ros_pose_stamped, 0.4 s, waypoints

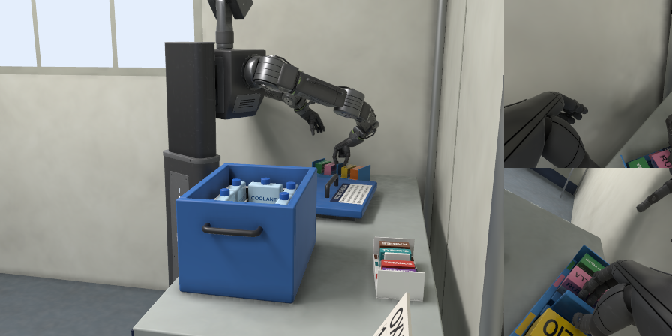R 536 -160 67, -10 -1 -99, -14 99 1, 16, tips 13 25 104, 20 54 105, 5 53 105, -8 34 56, -18 33 50. L 552 -19 184, 10 -34 -93, -96 -28 0, 81, tips 13 11 103, 18 -90 104, 3 -90 105, -10 -90 102, -24 -88 86. Base. Camera -1266 -1551 580, 66 71 -23, 73 -68 0
right_pose: {position: {x: 0.5356, y: -0.1600, z: 0.0670}, orientation: {x: 0.071, y: -0.996, z: 0.001, w: 0.051}}
right_gripper: {position: 0.0159}
right_thumb: {thumb_x: 0.0126, thumb_y: 0.0250, thumb_z: 0.1041}
right_index: {index_x: 0.0200, index_y: 0.0542, index_z: 0.1053}
right_middle: {middle_x: 0.0053, middle_y: 0.0527, middle_z: 0.1048}
right_ring: {ring_x: -0.0082, ring_y: 0.0337, ring_z: 0.0555}
right_little: {little_x: -0.0181, little_y: 0.0326, little_z: 0.0497}
left_pose: {position: {x: 0.5521, y: -0.0194, z: 0.1838}, orientation: {x: 0.786, y: -0.591, z: 0.146, w: 0.107}}
left_gripper: {position: 0.0806}
left_thumb: {thumb_x: 0.0125, thumb_y: 0.0108, thumb_z: 0.1031}
left_index: {index_x: 0.0179, index_y: -0.0897, index_z: 0.1040}
left_middle: {middle_x: 0.0034, middle_y: -0.0896, middle_z: 0.1051}
left_ring: {ring_x: -0.0104, ring_y: -0.0904, ring_z: 0.1023}
left_little: {little_x: -0.0236, little_y: -0.0878, little_z: 0.0858}
base: {forward: 0.0000, left: 0.0000, turn_left: 0.000}

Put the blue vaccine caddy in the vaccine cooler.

right_pose: {position: {x: 0.5353, y: -0.1594, z: 0.0652}, orientation: {x: 0.071, y: -0.996, z: 0.002, w: 0.052}}
right_gripper: {position: 0.0051}
right_thumb: {thumb_x: 0.0126, thumb_y: 0.0311, thumb_z: 0.1047}
right_index: {index_x: 0.0201, index_y: 0.0470, index_z: 0.1054}
right_middle: {middle_x: 0.0053, middle_y: 0.0465, middle_z: 0.1057}
right_ring: {ring_x: -0.0083, ring_y: 0.0344, ring_z: 0.0553}
right_little: {little_x: -0.0177, little_y: 0.0335, little_z: 0.0499}
left_pose: {position: {x: 0.5525, y: -0.0191, z: 0.1831}, orientation: {x: 0.786, y: -0.591, z: 0.146, w: 0.107}}
left_thumb: {thumb_x: 0.0126, thumb_y: 0.0101, thumb_z: 0.1033}
left_index: {index_x: 0.0179, index_y: -0.0897, index_z: 0.1041}
left_middle: {middle_x: 0.0034, middle_y: -0.0901, middle_z: 0.1049}
left_ring: {ring_x: -0.0103, ring_y: -0.0899, ring_z: 0.1022}
left_little: {little_x: -0.0237, little_y: -0.0877, little_z: 0.0857}
base: {forward: -0.0002, left: 0.0000, turn_left: 0.000}
